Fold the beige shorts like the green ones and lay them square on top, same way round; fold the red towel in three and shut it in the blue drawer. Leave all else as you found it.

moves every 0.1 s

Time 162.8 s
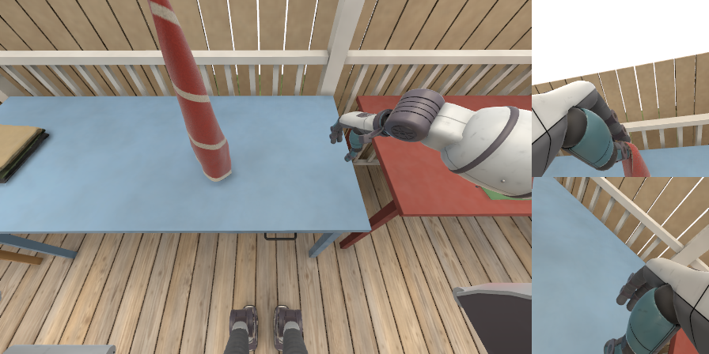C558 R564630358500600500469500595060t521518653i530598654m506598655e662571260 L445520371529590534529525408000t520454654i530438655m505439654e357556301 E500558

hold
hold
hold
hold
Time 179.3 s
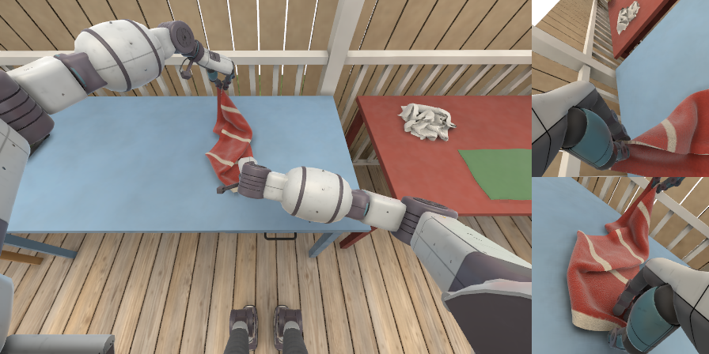C558 R484672351499600507488493599019t522535654i530575655m506574655e600625292 L457626441490593536403500474000t521453653i530438655m506439654e381561322 E500558

R500502502t500506500i500495500m500495500
R500503503502500500500t500508499i500495500m500495500
Rt500508499i500494500m500495500
R500503501i500494500m500495500
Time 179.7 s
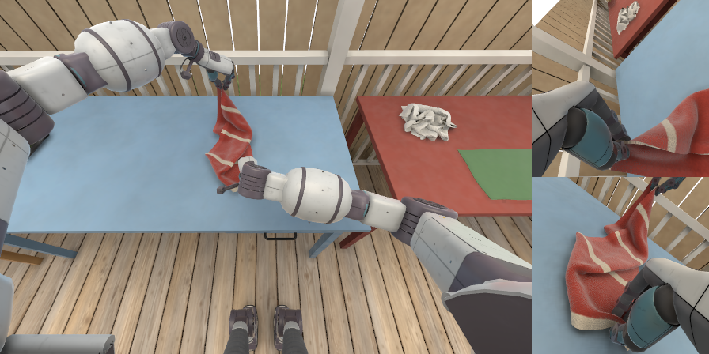C558 R484672352499600508488492599007t522541653i530569655m506568655e600625292 L457627441490593536403500474000t521453653i530438655m506439654e381561322 E500558

Rt500506500i500494500m500494500
Rt500506499i500493499m500494499
Rt500503499i500495499m500498499
Rt501518494i499487495m500493496
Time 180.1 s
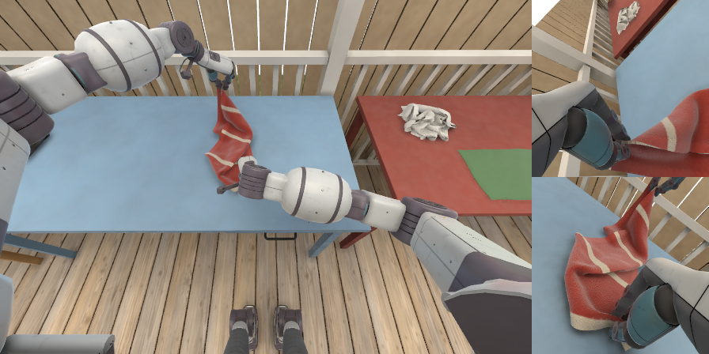C558 R483672352499600509488491599003t522542654i530566656m506565655e600625292 L457627441490593536403500474000t521453653i530438655m506439654e381561322 E500558

R500503499t503532488i499479491m501489494
Rt504540482i498474487m501486493
Rt504540483i496475488
Ri492480490
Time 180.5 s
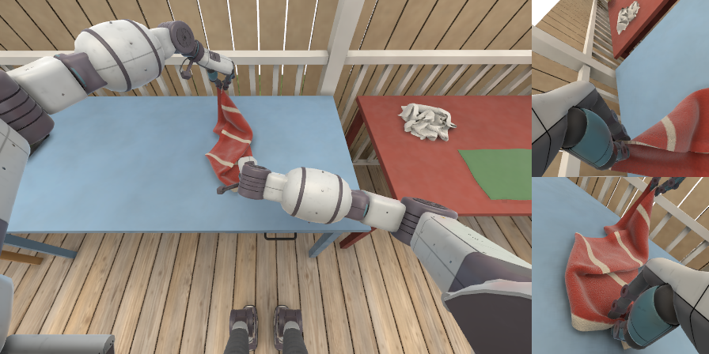C558 R483672352499600509488491599000t519545653i533562654m505565655e600626292 L457626441490593536403500474000t521453653i530438655m506439654e381561322 E500558

Ri495478489
Ri497476488
hold
R500500499 L496499499
R500496499500499500500 L491496498499500500500
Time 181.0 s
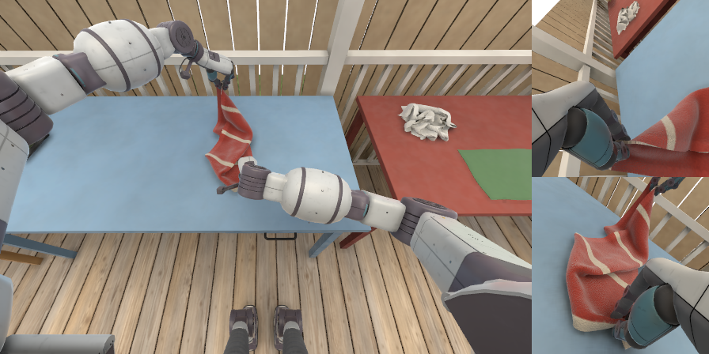C558 R483672352499600509488491599000t518545653i530563655m505565655e600626292 L456626441490593536403500474000t521453653i530438655m506439654e380561322 E500558

R500489498501498500500 L483493496499499500500
R500483497501497500500e505492505 L476490494499498500500
R500478495502497500500e506490507 L468488490499497500500
R500473494502496500500 L462485488499497499500
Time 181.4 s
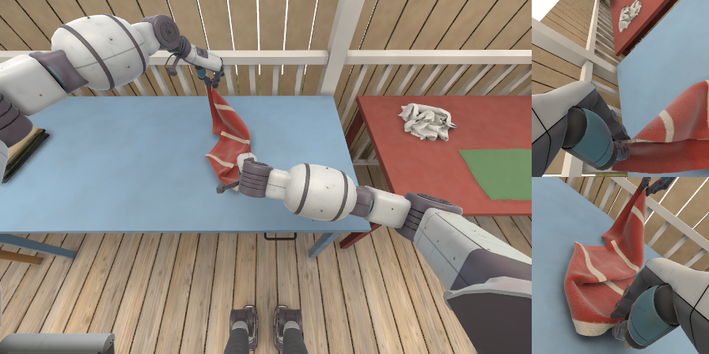C558 R483665351498599511484489598000t518545653i530564655m505565655e601623294 L445622438489593535404500471000t521453653i530438655m506439654e374559318 E500558

R500471493501496500500 L457484486499497499500
R500468493501495500500 L455483485499496500500e472489477
R499468493502495500500 L455483484499496500500e472487476
R500468492502495500500 L455483483498496500500e474489475
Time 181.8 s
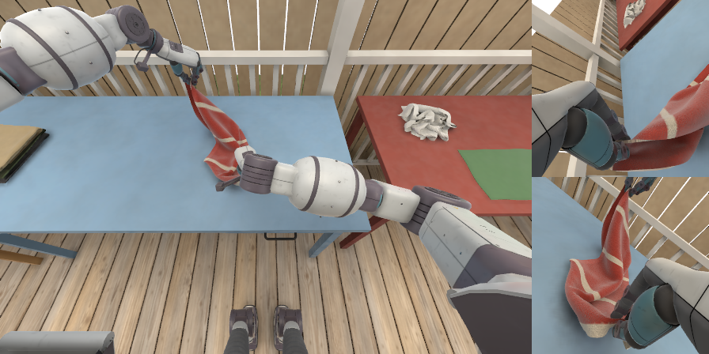C558 R483652348497599513477487596000t518545653i530564655m505565655e604619296 L427615432488593533406500466000t521453653i530438655m506439654e363554308 E500558

R500469491501495500500 L455485482498496499500e475492474
R499467492500494500500 L455484482498495499500e476491474
R499469491499493500500 L455486481498495499500e477491473
R499470490498493499500 L456486480498494500500
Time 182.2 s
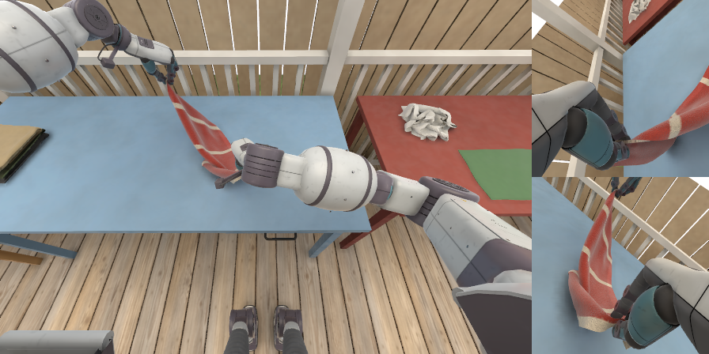C558 R483639344496599513469487594000t518545653i530564655m505565655e606614300 L408609424487594530409500459000t521453653i530438655m506439654e352551297 E500558

R498468490499492499500e502483513 L456484480498494499500
R497468489499492500500e501483513 L457486479498494499500
R497469488499493500500e500484513 L456487478498494499500
R497470487498493499500 L456487477498494499500
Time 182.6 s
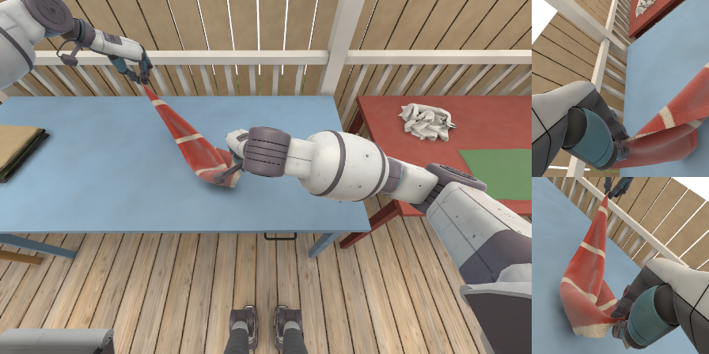C558 R482626339495599511459488590000t518545653i530564655m505565655e607608305 L390603415486595527413500452000t521453653i530438655m506439654e344548285 E500558

R496469487498493499500 L456486476498494499500
R496470487498493499500 L456488475498494499500
R496471486499493500500 L458488475498494499500
R496471487499493500500e496485513 L460488475498494500500
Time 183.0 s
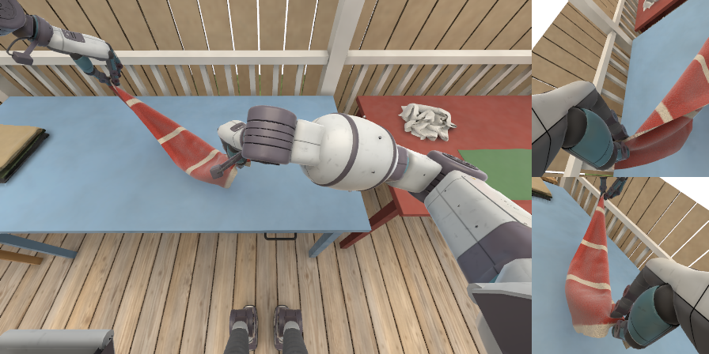C558 R480613334495599509450490586000t518545653i530564655m505565655e605603310 L372597405485596524417501444000t520453653i530438655m506439654e337546272 E500558

R497475488499493499500 L464490477498495500500
R497478490499495499500 L469491480498496499500
R497484491499496500500 L476495485498497499500
R497488493499497500500 L483495489499497500500
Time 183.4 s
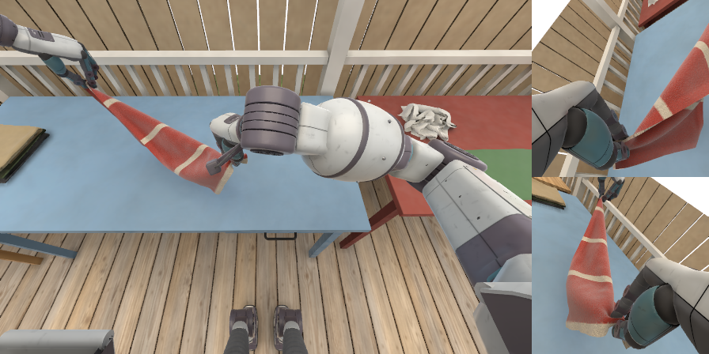C558 R479605330495600508444491582000t519545653i530564655m505565655e603599315 L360594397485597521420500440000t520453653i530438655m506439654e334544263 E500558

R499493496 L490497493
hold
R501499500500499500500
hold
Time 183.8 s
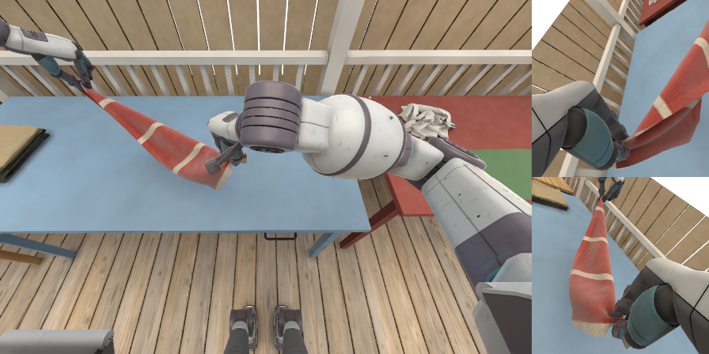C558 R479604329495600507443491582000t519545653i530564655m505565655e602598316 L359594396484597520421500439000t520453653i530438655m506439654e333544261 E500558

hold
hold
hold
hold
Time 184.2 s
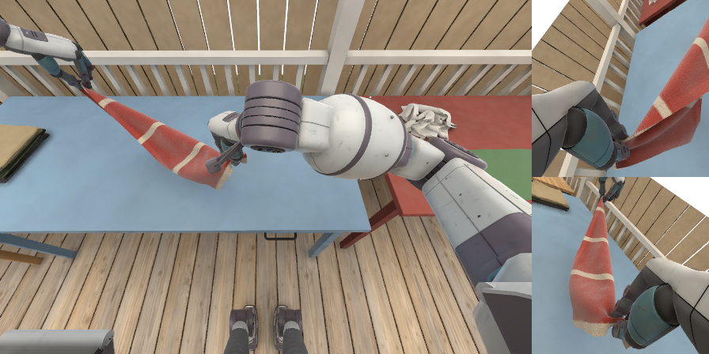C558 R479604329495600507443491582000t519545653i530564655m505565655e602598316 L359594396484597520421500439000t520453653i530438655m506439654e333544261 E500558

hold
hold
hold
hold
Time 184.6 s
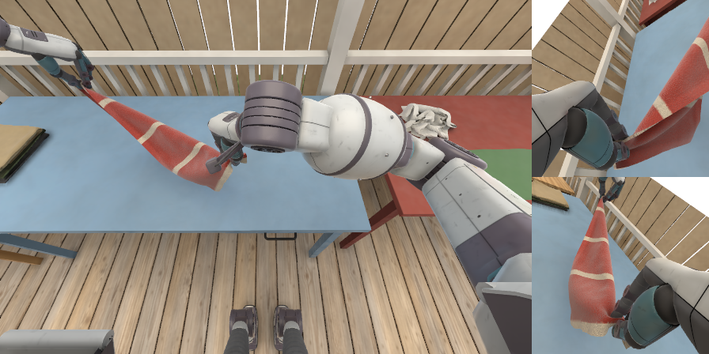C558 R479604329495600507443491582000t519545653i530564655m505565655e602598316 L359594396484597520421500439000t520453653i530438655m506439654e333544261 E500558

hold
hold
hold
hold
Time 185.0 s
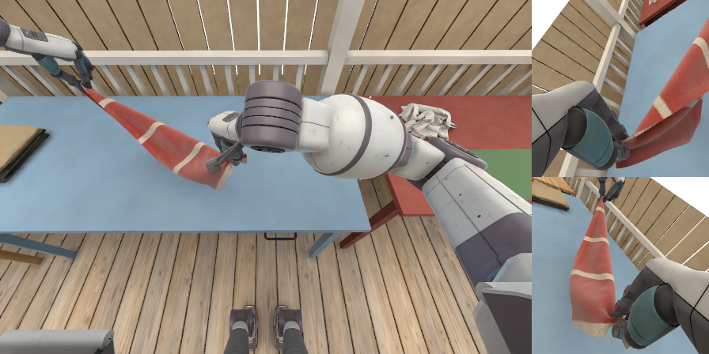C558 R479604329495600507443491582000t519545653i530564655m505565655e602598316 L359594396484597520421500439000t520453653i530438655m506439654e333544261 E500558

hold
hold
hold
hold
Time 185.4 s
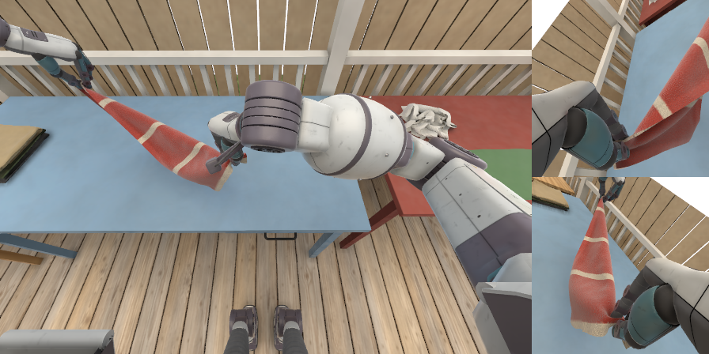C558 R479604329495600507443491582000t519545653i530564655m505565655e602598316 L359594396484597520421500439000t520453653i530438655m506439654e333544261 E500558

hold
hold
hold
hold
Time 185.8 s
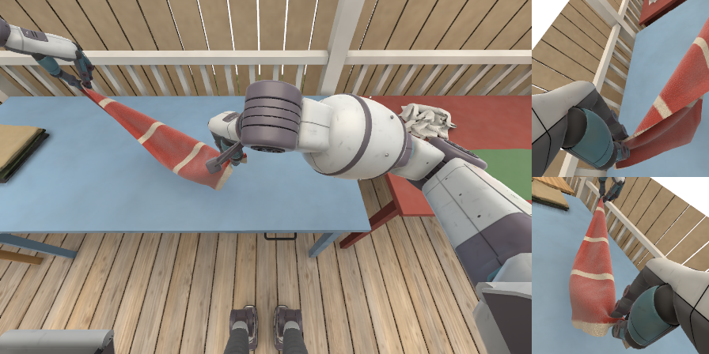C558 R479604329495600507443491582000t519545653i530564655m505565655e602598316 L359594396484597520421500439000t520453653i530438655m506439654e333544261 E500558

hold
hold
R501502501 L500502501500503498500
R502504503 L501503502500506496500e502499506
